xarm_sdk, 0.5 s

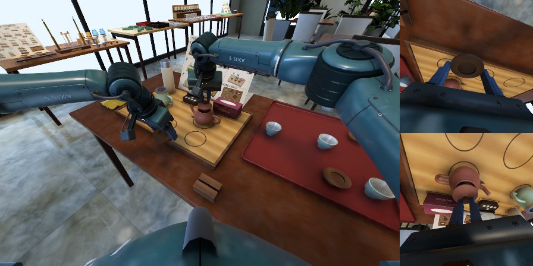R 628 -19 878, 33 -3 -94, 8 100 -1, 15. L 467 116 853, 30 -18 -94, 51 86 0, 70. Base. Head 0 43. Camera 112 0 1178, 73 0 -68, 0 -100 0
right.set_servo_cartesian([628.1, -19.2, 878.2, -179.7, 19.3, 175.5])
right.set_gripper_position(113)
left.set_servo_cartesian([466.5, 116.3, 853.4, -179.9, 20.5, 149.5])
left.set_gripper_position(543)
base.move(0.0, 0.0, 0.0)
head.move(0.1, 42.9)

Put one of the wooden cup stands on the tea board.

right.set_servo_cartesian([628.2, -18.7, 861.5, -179.7, 19.4, 175.4])
right.set_gripper_position(291)
left.set_servo_cartesian([466.5, 116.0, 853.9, -179.9, 20.5, 149.5])
left.set_gripper_position(467)
base.move(0.0, -0.1, 0.0)
head.move(-0.1, 42.8)
